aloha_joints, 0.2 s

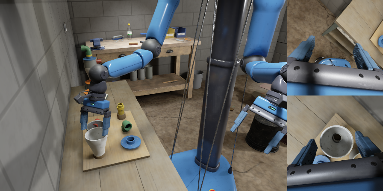R joints -2 25 65 7 -71 160, 658 -174 152, 32 12 -94, 34 -94 0, 94. L joints 35 -12 120 28 -89 153, 423 324 228, 52 -22 -83, -2 -97 25, 94. Torso joints 827. Base. Camera 980 417 615, -65 -62 -44, -68 73 -3
[0.606, -0.204, 2.094, 0.495, -1.545, 2.663, 1.00, -0.029, 0.444, 1.126, 0.114, -1.239, 2.800, 1.00, 0.827, 0.000, 0.000, 0.000]

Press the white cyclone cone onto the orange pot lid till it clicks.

[0.606, -0.202, 2.093, 0.496, -1.545, 2.663, 1.00, -0.028, 0.443, 1.127, 0.115, -1.239, 2.799, 1.00, 0.827, 0.000, 0.000, 0.000]
